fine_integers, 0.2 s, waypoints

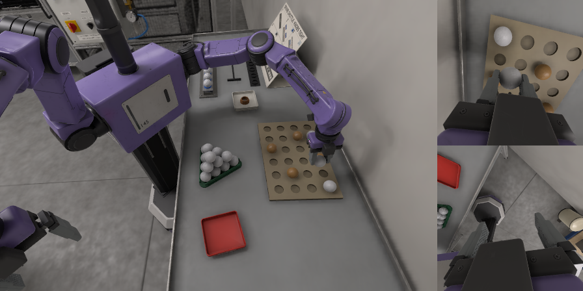R 407 -421 1224, 0 0 -100, 0 -100 0, 94. L 670 269 981, 15 1 -99, -71 -70 -11, 41. Base. Camera 704 -244 1623, -44 41 -80, 74 67 -7
40685,-42125,122437,-31409,-8,10,9400,66963,26935,98139,-28236,11961,-2002,4093,0,0,0

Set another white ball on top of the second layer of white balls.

40662,-42112,122454,-31417,-9,-4,9400,61297,23245,100028,-27688,13499,-1390,145,34,-5,0
